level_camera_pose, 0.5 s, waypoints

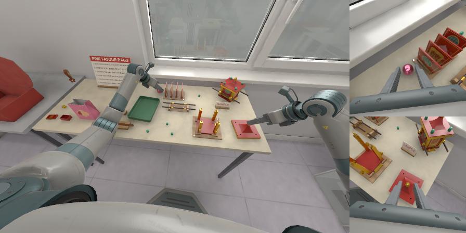R 406 478 364, -16 89 43, 94 0 35, 40. L -118 534 710, 35 81 47, 80 0 -59, 50. Base. Camera 569, 0 77 64, 100 0 0
R602619341484589543594500535040 L470634428535581547580500441050 B500500500

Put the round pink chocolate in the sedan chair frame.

R602620341 L471637428535581548581500441050 B500499500
